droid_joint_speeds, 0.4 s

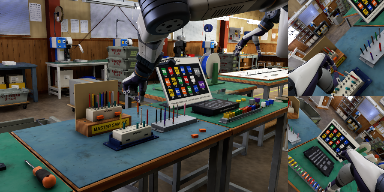R joints 10 139 -50 130 -35 3 154, 356 -471 322, 0 0 -100, 100 0 0, 96, tips 15 -12 123, 21 106 124, 4 106 125, -13 107 122, -28 104 102. L joints 73 52 -101 102 -139 36 -130, 577 189 142, 8 -3 -100, -90 43 -8, 0, tips 18 -37 106, 20 -53 107, 6 -45 63, -10 -43 56, -22 -41 51. Torso joints 814. Base. Camera -24 963 372, 58 -79 -20, -80 -59 2

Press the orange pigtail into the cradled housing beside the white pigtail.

[0.00, 0.00, 0.00, 0.00, 0.00, 0.00, 0.00, 0.00, 0.000, 0.000, 0.000, 0.000, 0.000, 0.000, 0.000, 0.000, 0.000, 0.000, 0.000, 0.000, 0.000, 0.000, 0.000, -0.16, -0.06, 0.02, -0.12, -0.18, -0.07, 0.08, 1.00, 0.000, 0.000, 0.000, 0.000, 0.000, 0.000, 0.000, 0.000, 0.000, 0.000, 0.000, 0.000, 0.000, 0.000, 0.000, 0.000, 0.000, 0.000, 0.000]
